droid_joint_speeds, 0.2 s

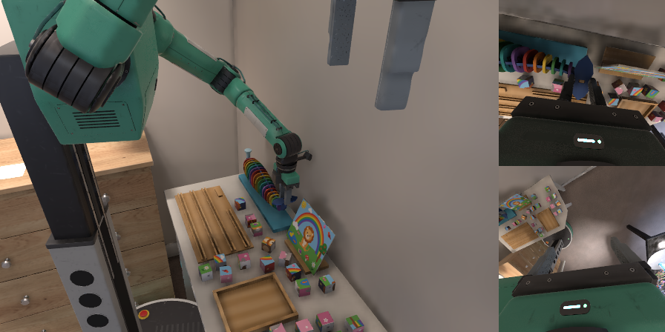R joints 141 -11 104 98 41 84 102, 420 -552 800, 0 0 -100, 0 -100 0, 110. L joints 47 31 -86 87 53 -70 75, 512 147 145, -1 0 -100, 24 -97 0, 29. Torso joints 921. Base. Camera 292 -847 889, 8 85 -52, 99 -11 -2

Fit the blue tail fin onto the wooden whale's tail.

[0.00, 0.00, 0.00, 0.00, 0.00, 0.00, 0.00, 0.00, -0.03, -0.03, -0.01, -0.06, -0.03, 0.04, -0.01, 0.83, 0.000, 0.000, 0.000, 0.00]
